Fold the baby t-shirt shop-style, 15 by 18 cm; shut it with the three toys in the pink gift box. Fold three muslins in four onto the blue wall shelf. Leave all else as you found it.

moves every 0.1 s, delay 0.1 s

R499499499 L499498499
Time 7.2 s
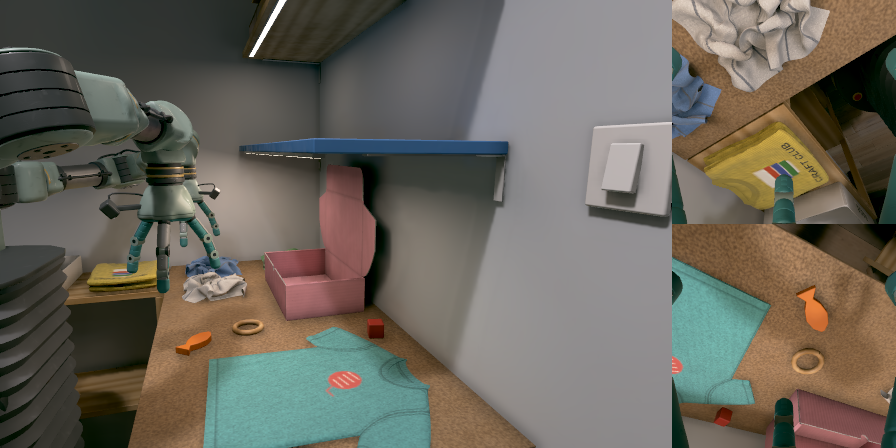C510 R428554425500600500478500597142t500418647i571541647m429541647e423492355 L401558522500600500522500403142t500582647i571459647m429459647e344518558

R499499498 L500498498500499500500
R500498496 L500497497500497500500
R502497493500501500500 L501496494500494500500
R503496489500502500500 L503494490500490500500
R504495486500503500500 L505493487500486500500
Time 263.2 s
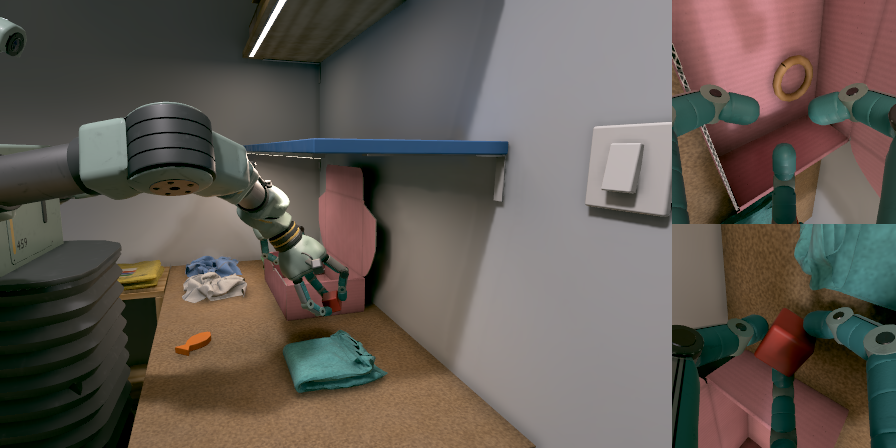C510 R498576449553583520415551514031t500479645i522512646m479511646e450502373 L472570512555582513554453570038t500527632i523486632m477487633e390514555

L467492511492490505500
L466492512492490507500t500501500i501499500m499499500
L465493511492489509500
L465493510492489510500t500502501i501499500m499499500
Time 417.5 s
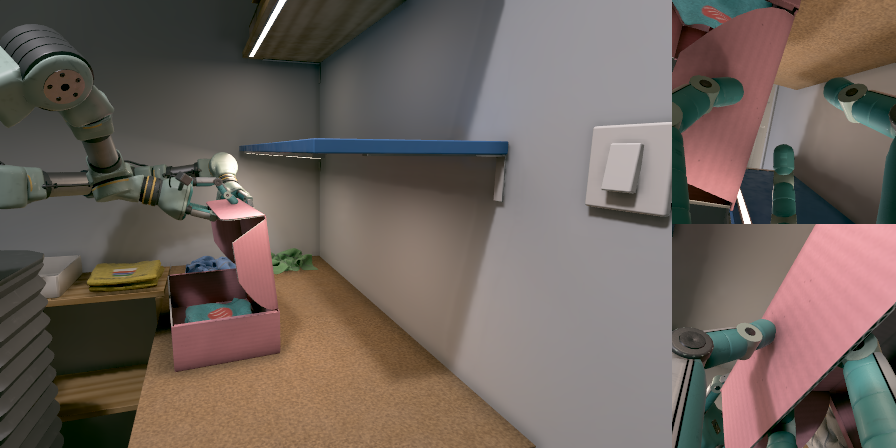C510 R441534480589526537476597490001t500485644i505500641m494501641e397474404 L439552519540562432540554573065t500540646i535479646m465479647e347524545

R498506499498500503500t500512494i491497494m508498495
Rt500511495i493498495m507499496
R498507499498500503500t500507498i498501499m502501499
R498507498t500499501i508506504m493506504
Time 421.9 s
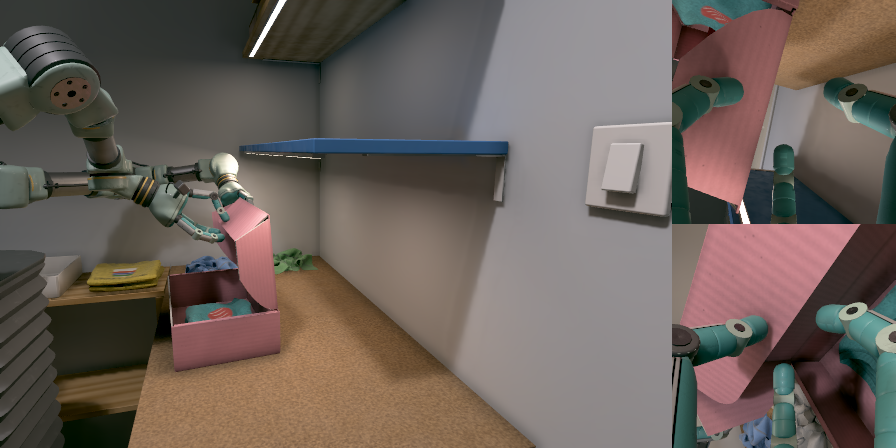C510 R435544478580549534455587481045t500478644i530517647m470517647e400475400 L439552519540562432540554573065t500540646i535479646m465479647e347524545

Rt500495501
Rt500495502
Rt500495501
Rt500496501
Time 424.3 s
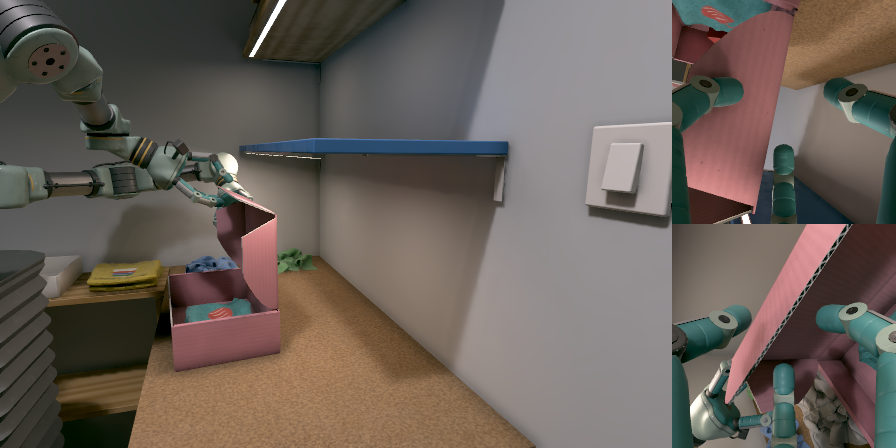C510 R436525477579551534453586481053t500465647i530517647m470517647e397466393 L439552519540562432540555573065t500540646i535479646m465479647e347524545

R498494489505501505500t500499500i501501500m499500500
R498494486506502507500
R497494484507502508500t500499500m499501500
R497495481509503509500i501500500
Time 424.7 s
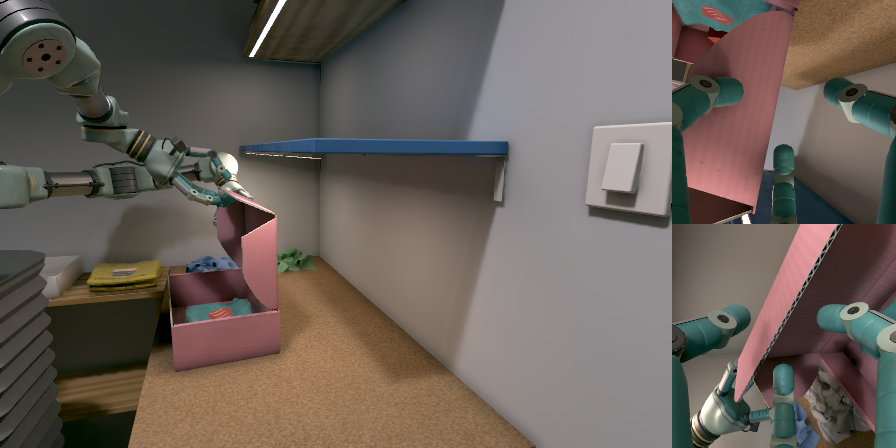C510 R435523473576554536447584488055t500465647i530518647m469517647e400465388 L439552519540562432540555573065t500540646i535479646m465479647e347524545

R496495478510503511500t500499500i501500500m499501500
R496495475511503513500e515505467
R495496472511504514500t500499500i501501500
R493497469512505515500t500499500
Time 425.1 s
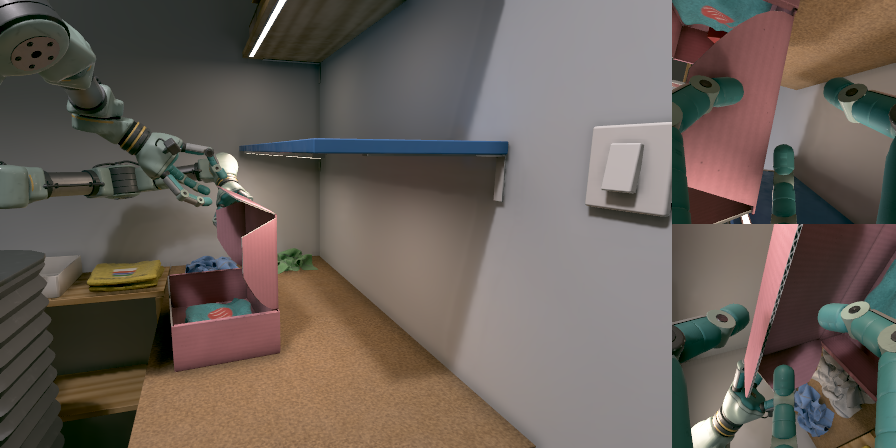C510 R434521464568561541433574503057t500463647i531518647m468518647e406466373 L439552519540562432540555573065t500540646i535479646m465479647e347524545

R492497470512505516500t500499500i501501500m499501500
R492497471511505515500t500499500
R493498475509504513500
R495498482507503509500
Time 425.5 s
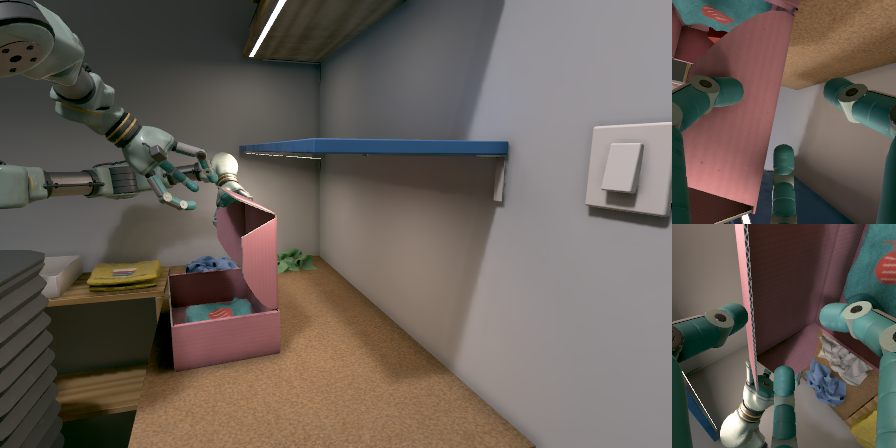C510 R431521455560566546421560516059t500463647i532519647m468519647e410470361 L439552519540562432540555573065t500540646i535479646m465479647e347524545

R496499489504501506500
hold
hold
hold
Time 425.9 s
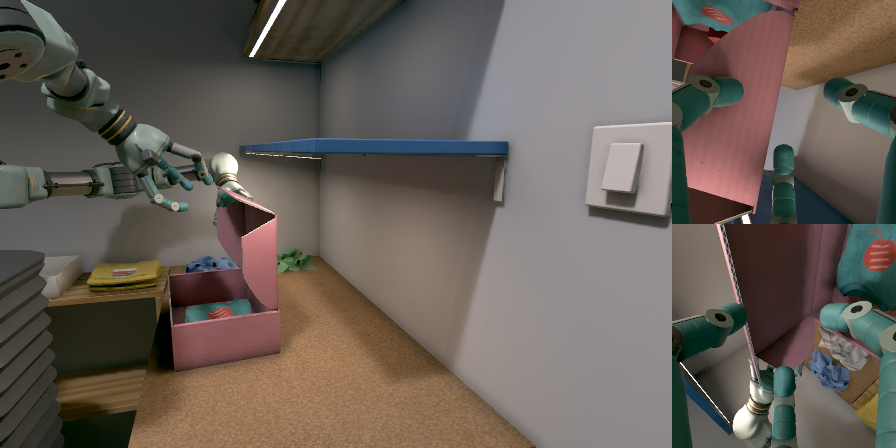C510 R430521451555568548418553520059t500462647i532519647m468519647e412473354 L439552519540562432540555573065t500540646i535479646m465479647e347524545

hold
R501499495501501501500i501500500m499500500
R502501490503501503500t500499500i502501500
R503504482506501506500
R505507475509501509500t500498500i502501500m498501500
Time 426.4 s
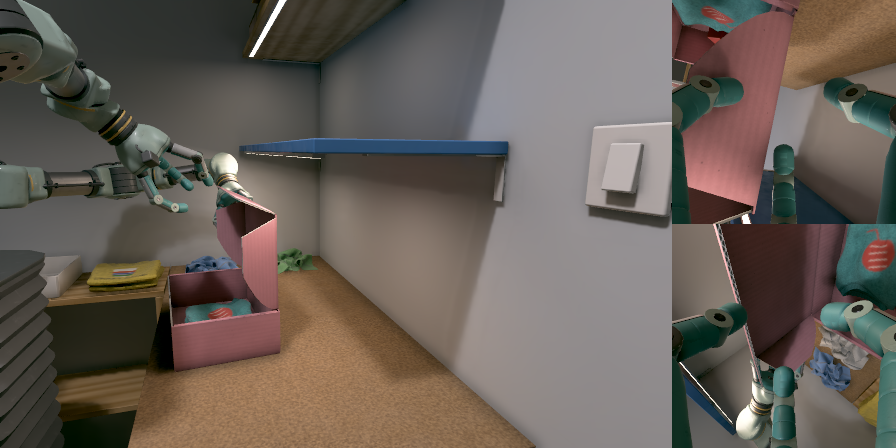C510 R430522449554568549417551522060t500462647i533519647m467519647e412473353 L439552519540562432540555573065t500540646i535479646m465479647e347524545

R507508469511502512500t500498500
R509510466512502514500t500498500i502501500m498501500e507535451
R509511466513502515500t500498500e504538451
R509513467513502515500t500498500i502501500m498501500e501540453
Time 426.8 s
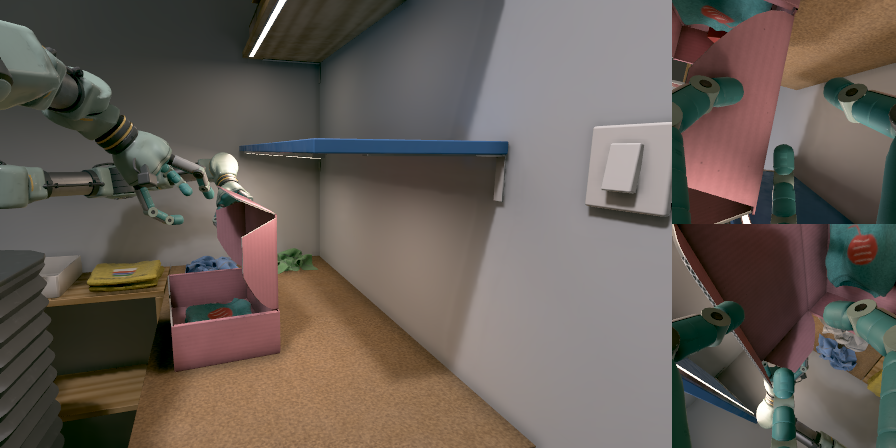C510 R433525438545568558410533530064t500460647i535520647m465520647e415484337 L439552519540562432540555573065t500540646i535479646m465479647e347524545

R509513469512502516500e498538456
R509515470511502516500t500498500i502501500m498501500
R512515471510501517500
R516517471510501517500t500498500m498501500
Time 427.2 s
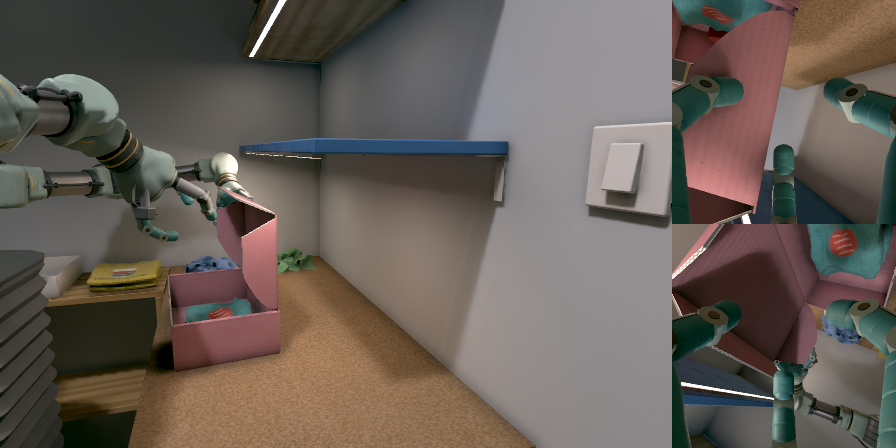C510 R436531427532566568407508536068t500458647i537521647m464521647e415498319 L439552519540562432540555573065t500540646i535479646m465479647e347524545

R521518472510501518500
R525519474510501518500t500498500i501501500m498501500
R528519478509501518500t500499500
R529519483508500518500t500499500i502501500
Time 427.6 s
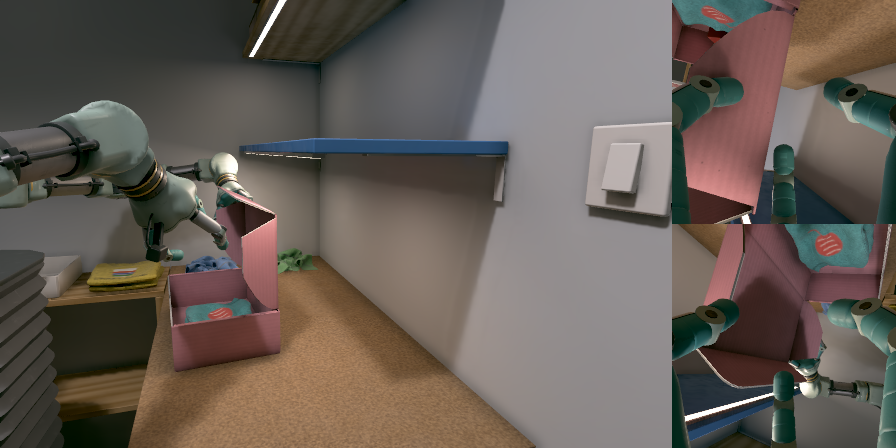C510 R445538417517563576409481536071t500456647i537522647m462522647e411511308 L439552519540562432540555574065t500540646i535479646m465479647e347524545

R528517490507500517500t500499500m499501500
R528516497506500517500t500498500i502501500m499501500
R528514504505499516500
R529513508504499516500m499501500
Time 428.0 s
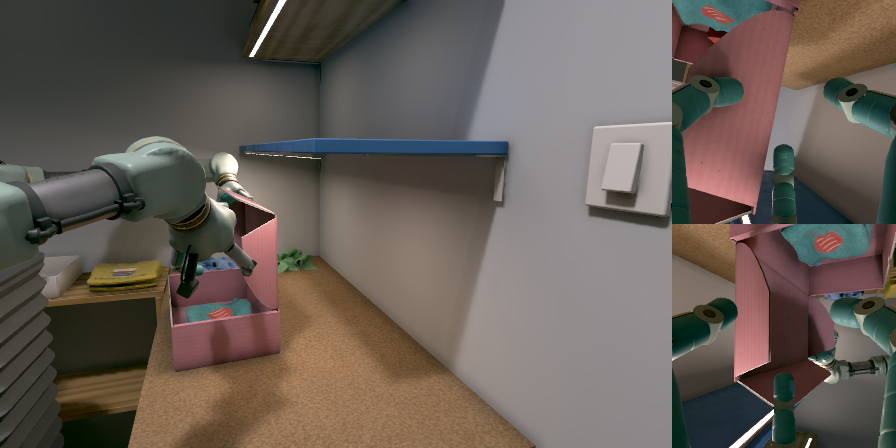C510 R456545414503558581416457534074t500455647i539523647m461523647e412521308 L439552519540562432540554574065t500540646i535479646m465479647e347524545

R531511513504499516500
R533510516503499515500t500499500i501501500m499501500
R532508519502499513500
R528506520502499511500m499500500
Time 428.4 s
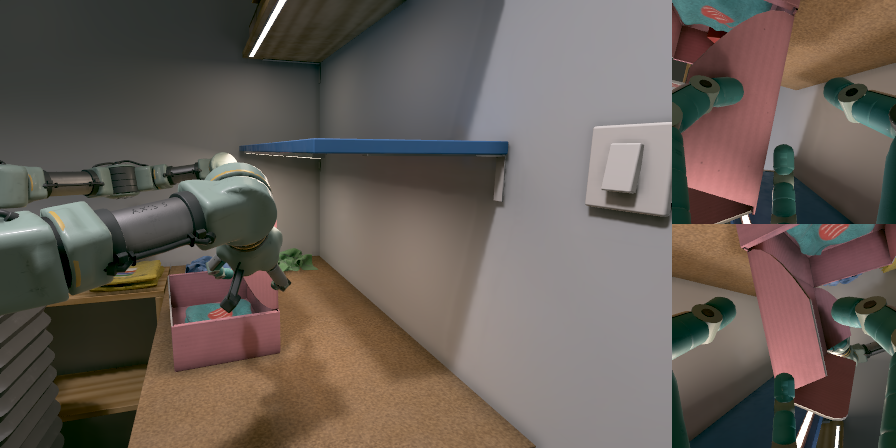C510 R468550419489553584426439529076t500454647i540523647m460523647e419525322 L439552519540562432540554574065t500540646i535479646m465479647e347524545

R521504516501499508500
R513502510501500505500
R506499504
hold
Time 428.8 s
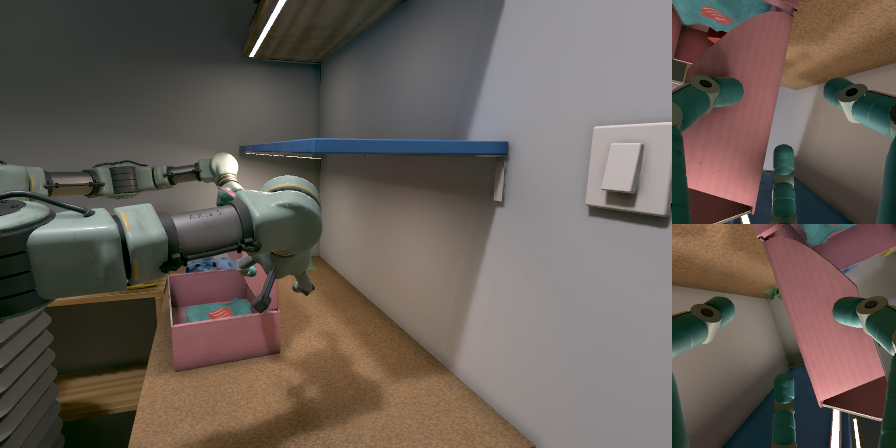C510 R475552426483551585433431527077t500453647i540523647m460523647e424526340 L439552519540562432540555573065t500540646i535479646m465479647e347524545

hold
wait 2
R498499500
R497499501 L499498499
R496499502t500503500i497498500m503498500 L499498500
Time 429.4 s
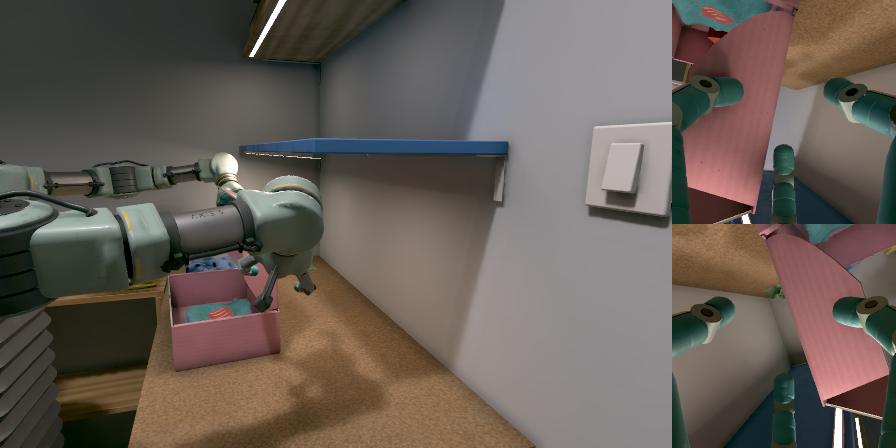C510 R476552426483551585433432528077t500453647i540523647m460523647e424525340 L439552519540562432540555573065t500540646i535479646m465479647e347524545

R496498503t500506499i492495499m508496499
R496498504t500501500i500499500m501500500
R495498505t500499500i501500500m499501500
R495498505
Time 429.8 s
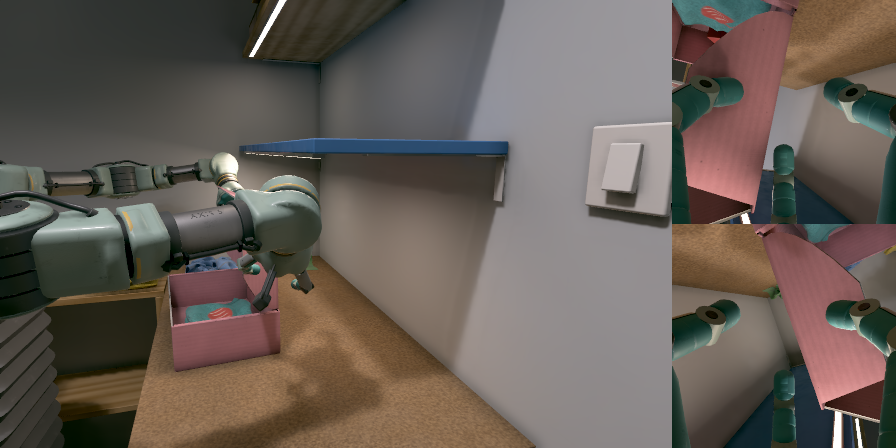C510 R475552428483551585433432528069t500457646i537521646m464521646e424526340 L439552519540562432540555573065t500540646i535479646m465479647e347524545

R495498505i501501500 L498498497499500500500
R496498505 L499498497498499500500
R496498505 L499498497498499501500
R496498504t500501500i499500500m501499500 L499498496t500501500i501500500m499500499
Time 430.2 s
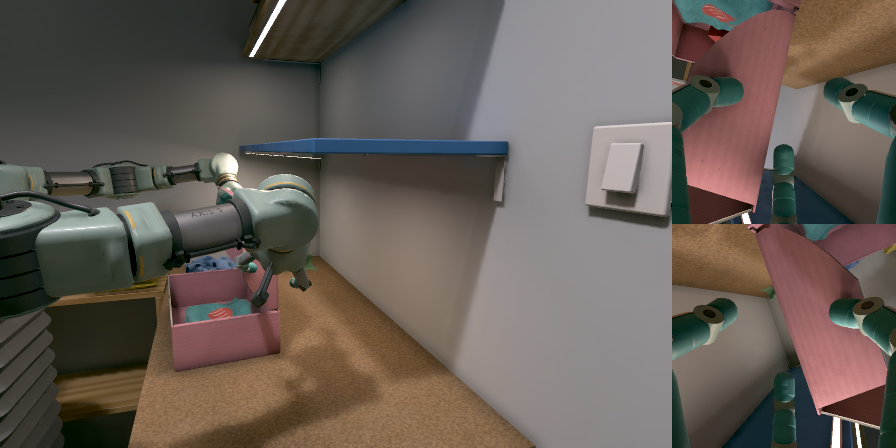C510 R473551430483551585433432528073t500455646i538522646m462522646e424526341 L439552519540561431540556573065t500540646i535479646m465479647e346524545

R496498505m500499500 L499497494498499502500
R496498505 L500497493496498502500
R496498505 L500497493495498502500
R496498505 L500497492496499502500
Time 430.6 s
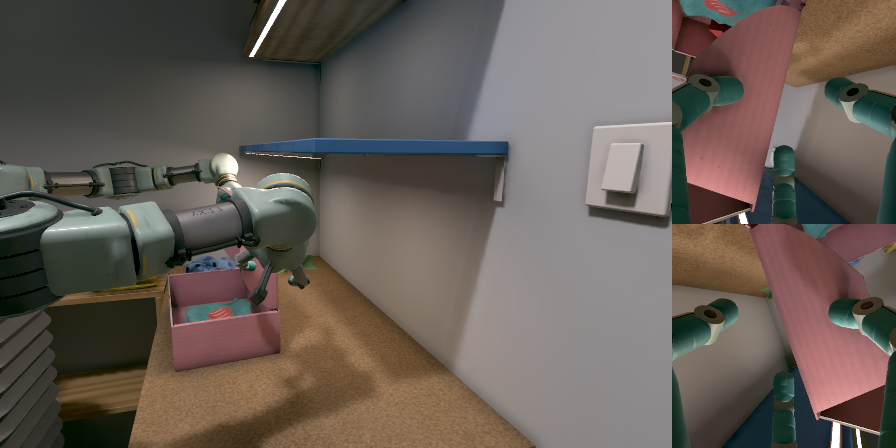C510 R473551432483551585433432528072t500456646i538522646m462522646e424526341 L439552517540560430538559572066t500541646i536480646m464480646e347525545

R496498505 L500497492496499503500
R496498505t500501500m501500500 L500497492496498503500t500501500i500498500
R497498504 L499497492496498503500
R496498503 L499497492496498502500i500497501
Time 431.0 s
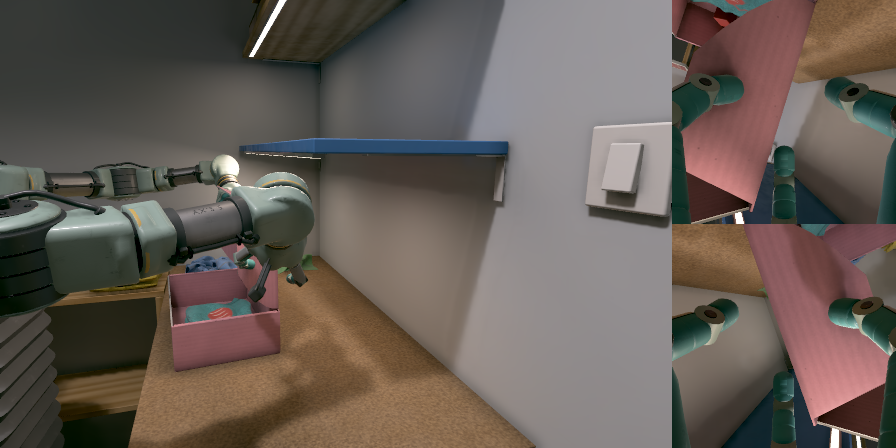C510 R472551434483551585433432528071t500456646i538521646m462521647e424526342 L440551515539557428533565569066t500541646i536481646m464479646e347526545

R496498503 L499496492496499502500
R496498503t500501500i498500500m501499500 L499497492496499502500i500498500
R495498501499500499500t500503500i495498500m505498500 L498497493499499501500i500499500
R493497499498499497500t500507499i491496498m509495498 L496497494502499499500i499499500
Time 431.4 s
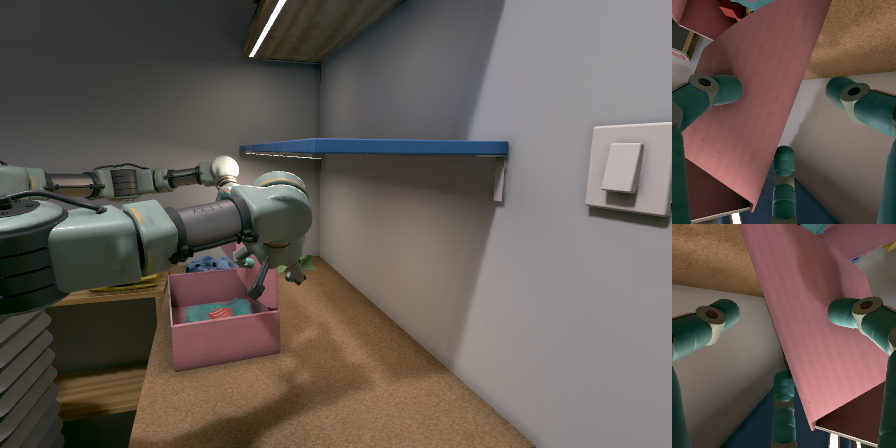C510 R471551436483551585432432528070t500457646i538521646m463521647e424526342 L440550512538554425530569566067t500542646i536480647m464479646e347526545

R493496497497499495500t500501500i499501500m500501500 L494497495505499497500
R492497497496500495500m499501500 L492497495506499497500t500498500i497501500m503501500
R492497497496500495500m497502501 L492498495507499497500t500494499i492504498m507504499
R492498497496499495500i503503501 L493498495507499497500t500492499i490505498m510505498
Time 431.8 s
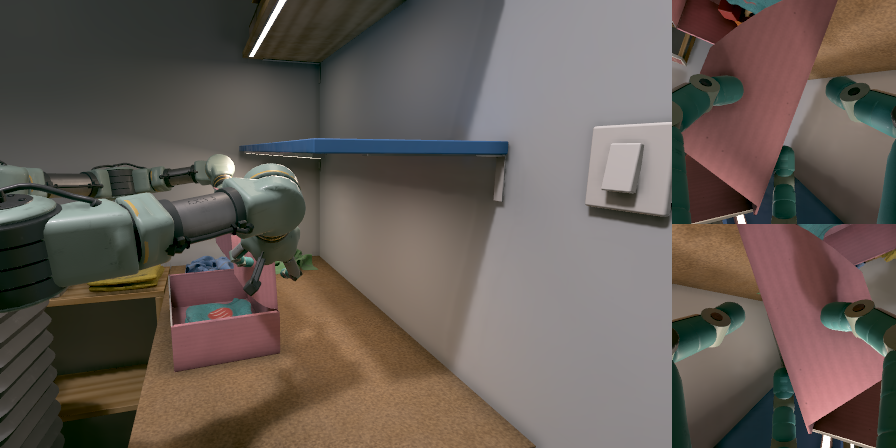C510 R469550435485555582429436530063t500460646i534519646m466520646e424524340 L438550511540557429531565569066t500541646i535480646m464480646e344526546

R492498498496499494500 L493498495507499496500t500501500i502498500m499499500
R492498498496499494500i501502501 L493498496507499497500t500504501m496497501
R492498498497500494500m501500500 L493498496507498497500i507495502
R492498497497500495500 L493499495506498497500i505495502
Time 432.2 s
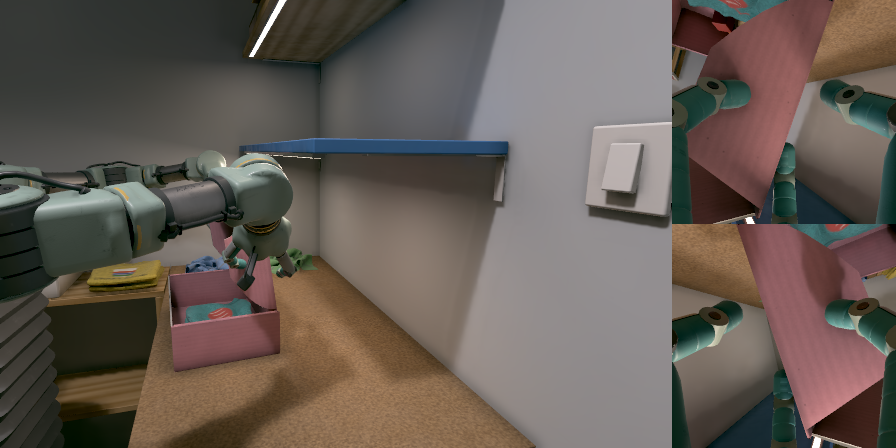C510 R467550435489560579424443532067t500459646i536520647m464521647e424521337 L436550510544562435533557575060t500539646i533482646m467481646e340525548

R493498497497500494500 L493499495506499497500i504496501
R493499498497500494500 L493499495505499497500m501500500
R494499498498500495500i499501500 L494499496505499497500i501498500m501500500
R495500498499500497500 L495499497
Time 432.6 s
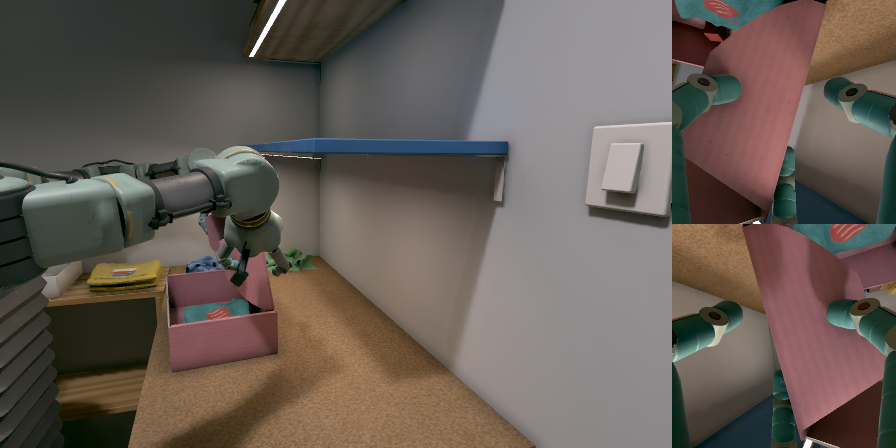C510 R464550434494564577420451534067t500459646i537521647m464520647e423519335 L434550509548565440534549580067t500540647i537479647m464480647e336524549

Ri499501500 L497499497502500499500i499499500m501500500
Ri498500500
Li498500500
Lm502500500
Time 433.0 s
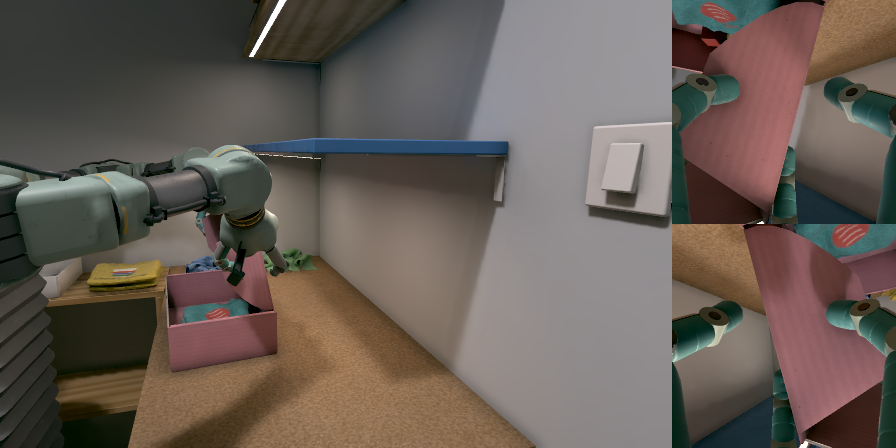C510 R464550434495565576419453535066t500459646i535521646m464520647e423519333 L433550509549566443534546582067t500540647i537478647m464480647e334524550

Ri498500499 Li498500500
Rm502501499 Li497501500
Ri498500499
R498499500i499500500 Lm502499500
hold
Li497501499m503499500
Rm502501500
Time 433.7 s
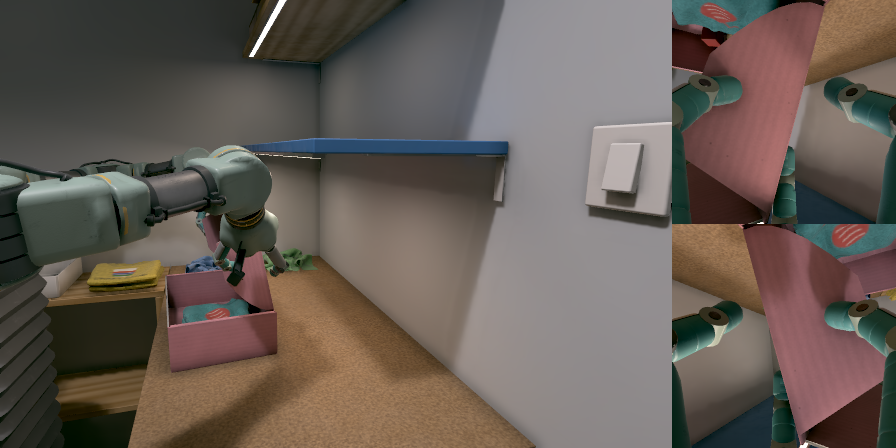C510 R463550434495565576419453535066t500459646i535521646m465520646e423519334 L433550509549566443534546582066t500540647i536479647m465480647e334524550

hold
Rm502501501
R498499499499500499500 L498499498
R496499499499500498500i499500500m501501500 L497499498501499499500i498500500
R494499498499500497500t500501500m501500500 L495499497502499499500
R493499497499501497500 L494499496503499499500
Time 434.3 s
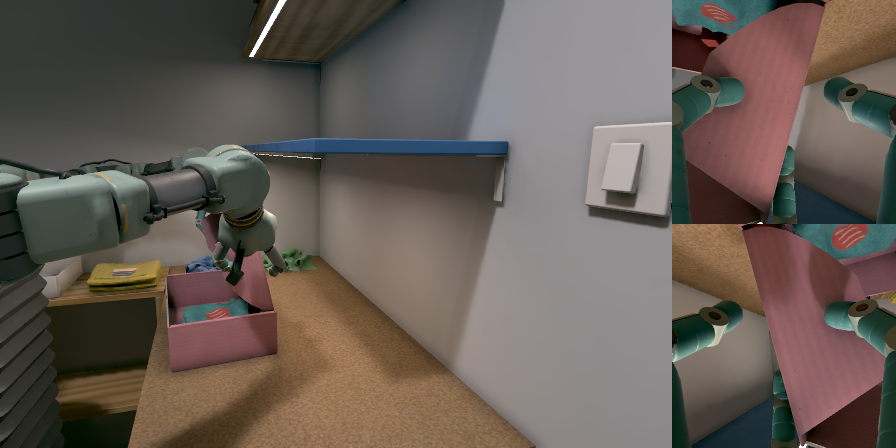C510 R463551434496566575418455535065t500459646i535520646m465520647e423519333 L432551509550566443534545582064t500540647i534480646m465479647e334524550

R492499497499501496500i499500500 L493499496503499498500t500499500m502500499
R492500497499501496500t500502500i496498500m504498500 L493500496504499498500i499500501m502501500
R493501497499501496500t500506499i492495498m509496498 L493501496504499498500
R493501497499501497500t500501500i499500500m501501500 L494501496504499499500
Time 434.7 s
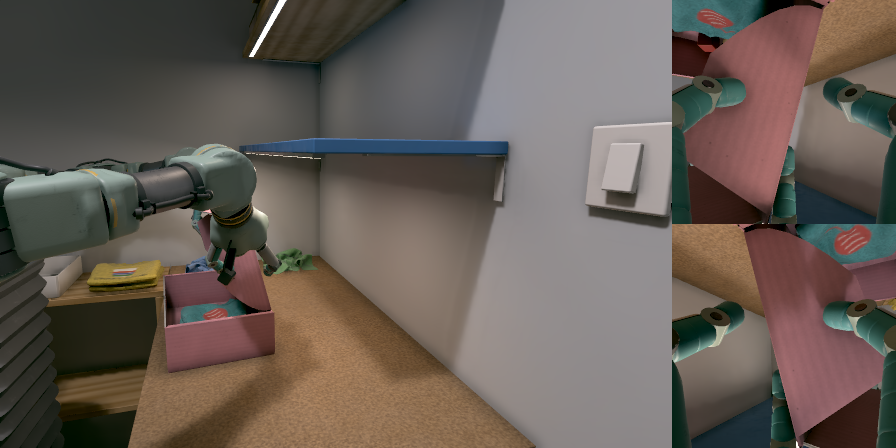C510 R460551433501567574416460537060t500462646i533518646m466518647e422518330 L430551508552567448534540585063t500539647i533481647m465480647e330524551

R493501497498501497500m501502500 L494501496503499498500
R493501497498501496500i503503501 L494500495503499498500i500499500
R493501497498501496500i503503501 L493501495504499498500m503500499
R492501497499501496500i503503501m501502500 L493501495504499499500
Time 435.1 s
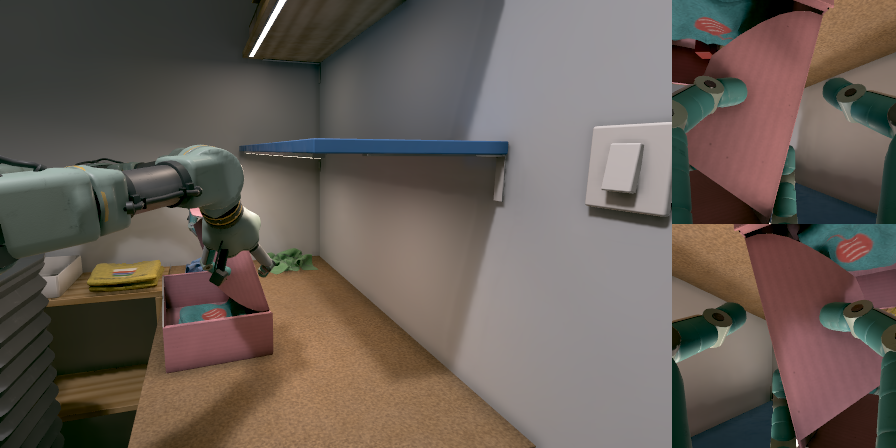C510 R458552432505569572415465539062t500461646i533518646m465519647e421516328 L428552507554568451533536587062t500539647i533481647m465481647e328523551

R492502497499501496500i502503501 L494502496504499499500
R493502498499501496500e499495498 L494502496504499499500m503500500
R494502498498501497500m502501500 L494502496504499498500m503500500
R493503498498501497500i500502500 L494502496504499498500
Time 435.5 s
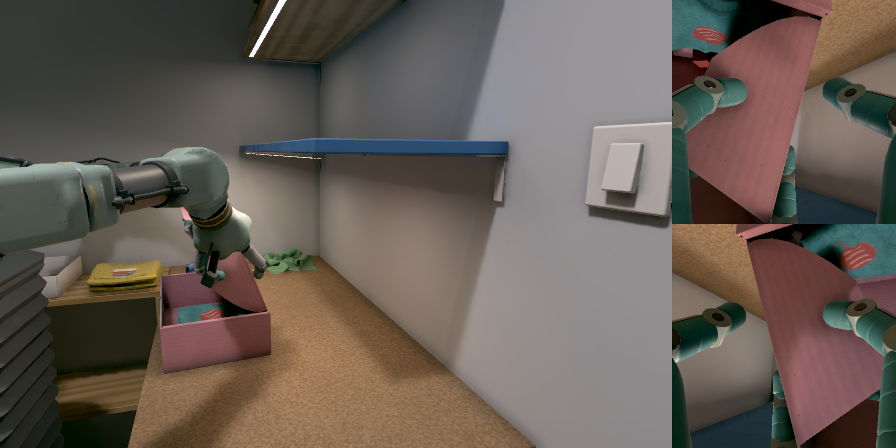C510 R456553432509570571414469541063t500461646i535520647m465520647e420515326 L426553506556570455533531589062t500539647i533481647m466481646e326523552

R493502497499501497500m502501500 L494502496503499498500
R493503497499501496500i499501500m503500500 L494503496503499499500
R494503497499501497500 L494503496503499499500m503499500
R494503497498501497500i499501500 L494503496503498499500i500498500
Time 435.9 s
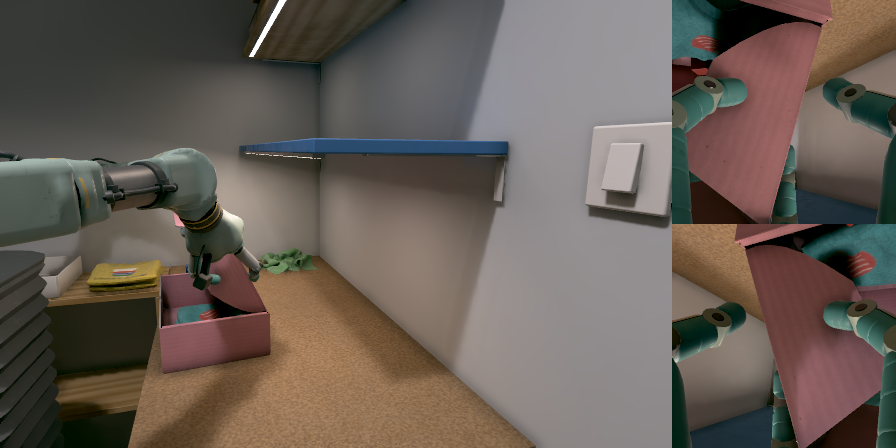C510 R454554431513570570413474543063t500461646i535520647m466520647e420514325 L424554505558570459532527591062t500539647i533481647m466481646e324523552

R494503497499501497500i499501500m503500500 L494503496503498499500
R494503498499501497500i499501500 L495503496503499499500
R494504498499502497500 L495503496503499498500i501498500
R494504497499502497500i499501500 L495504497503499498500
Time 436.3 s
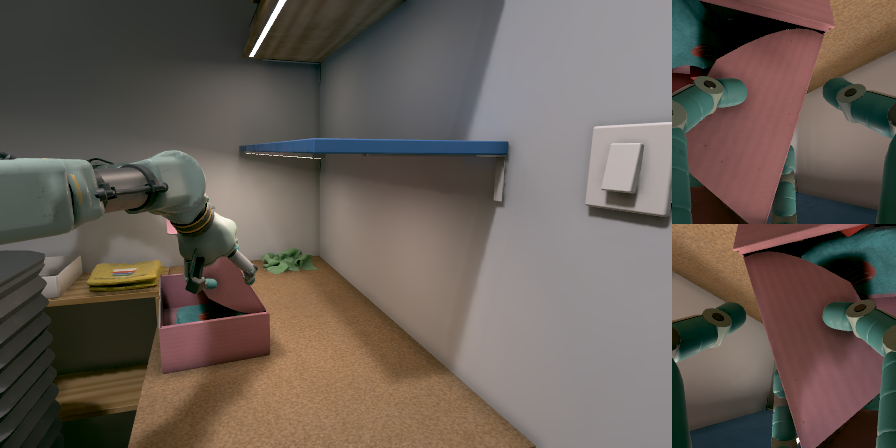C510 R453556430516571568413477544062t500461646i534520647m466520647e419513323 L422556504560571463531523592061t500539647i533481647m467481647e322523552

R494504497499501497500 L495504497503499498500
R494503497500501497500 L495503497503499499500
R495504498500501497500i499500500m503500499 L495503496503499499500
R495504498500501497500 L495504496502498498500
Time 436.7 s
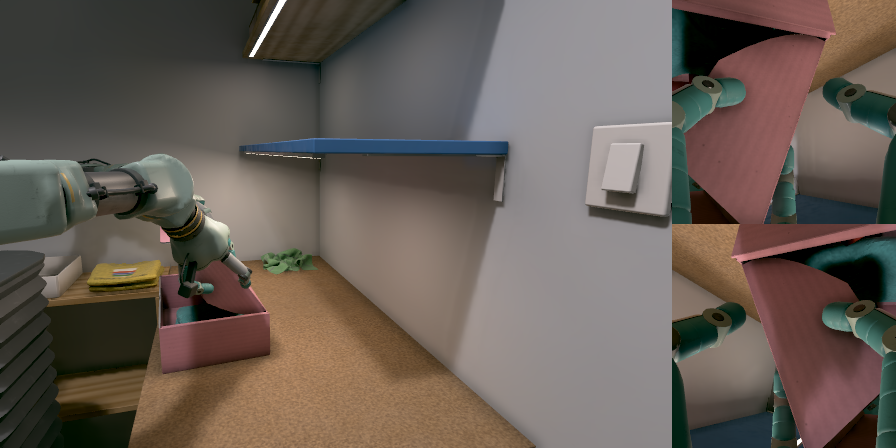C510 R451557430521571567413481546062t500461646i534520647m466520647e419513322 L421558504562571466530519594062t500539647i534480647m467480647e320524552

R495504498500501497500 L495504496502499498500
R495503498500501498500 L496503497502499498500
R496502498500501498500m503500500 L497502498
Li499499500
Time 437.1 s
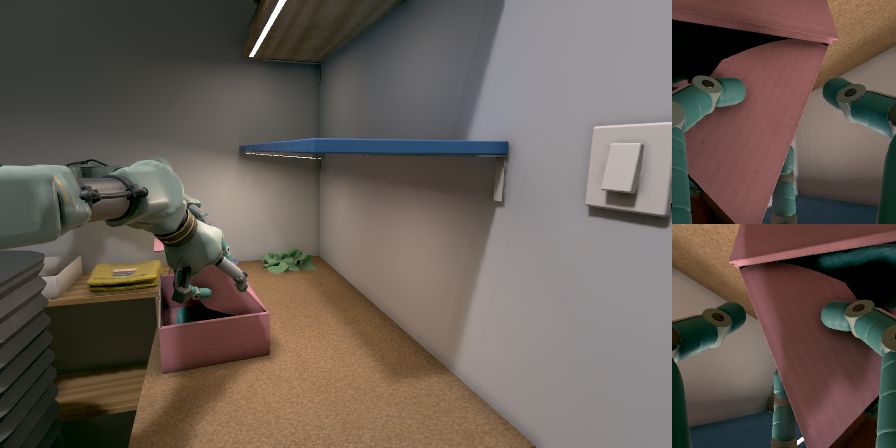C510 R449559429524570567413484547061t500461646i533519647m467520646e418514321 L419559503564570469528515595062t500539647i534480647m467480647e319524553

R499500499
Lm502500500
Ri499501500m502499500
Ri499502500m502500500
R498500499499500500500 L498500498501500500500m502500500
R497502498498500500500t500499500i500502500m501500500 L497501498501500501500i500498500m501500500
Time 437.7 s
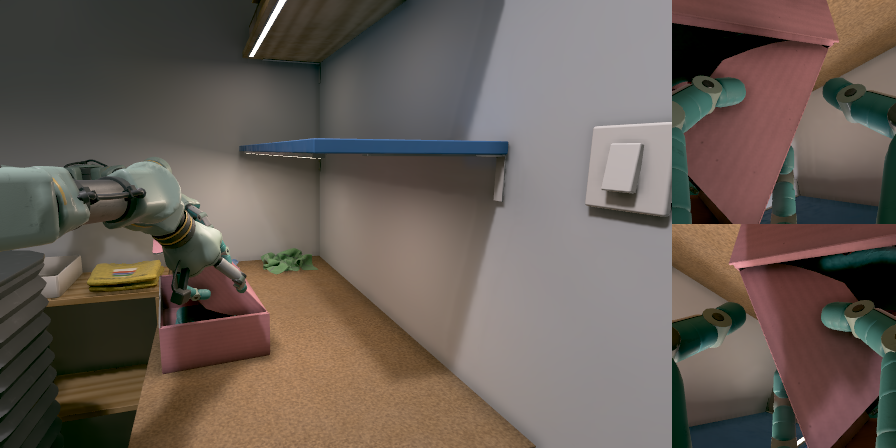C510 R449560429525570567413485548061t500461646i533519647m467519647e418514321 L419560503564570470528515595062t500539647i534480647m467480647e318524553

R495503498497500500500i501502500 L496503498502500502500
R495503497497500500500 L495503498502501502500
R495503497 L495503498502501502500
R495504497498500500500i501502500m501501500 L495503498502501502500t500501500i501498500m501499500
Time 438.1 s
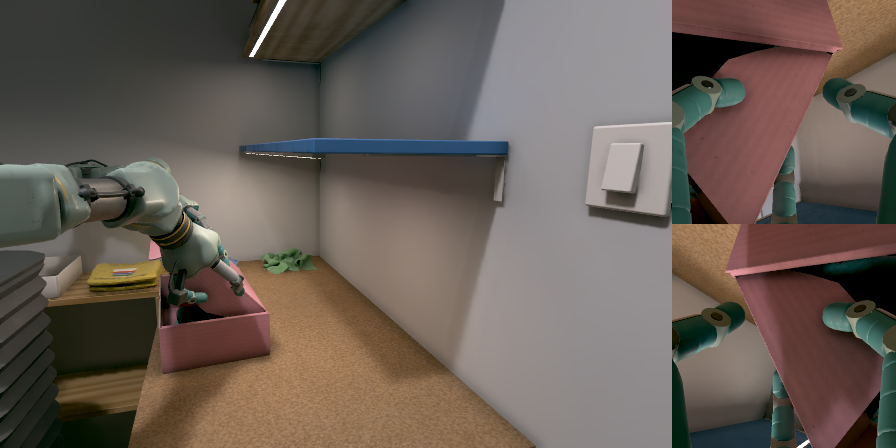C510 R448561428524572564413486548063t500460646i534520647m466519647e418513322 L418561503563572471529514595063t500539647i534480646m466481647e319524553

R495504497498500500500 L496504498
R495504498t500499500i501501499 L496504498501500501500
R495504498499500500500 L496504498501500501500
R495505498i501501500m501502500 L495504498i501499500m501499499
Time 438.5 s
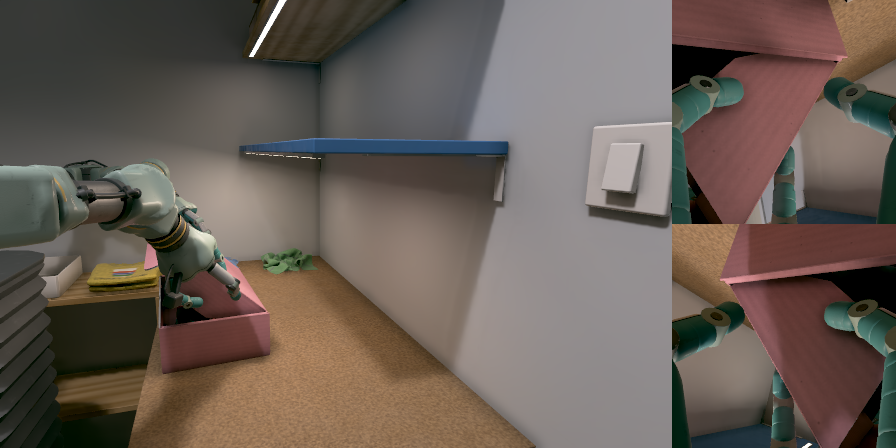C510 R447563428524574563413487548064t500460646i535521646m465520647e418513321 L417563503561574471529513595065t500540647i535479646m465480647e318524553

R496504497499500500500 L496504498
R496504498e500498500 L496505498501500500500
R496504498 L496505498
R496504498 L496505498t500501500
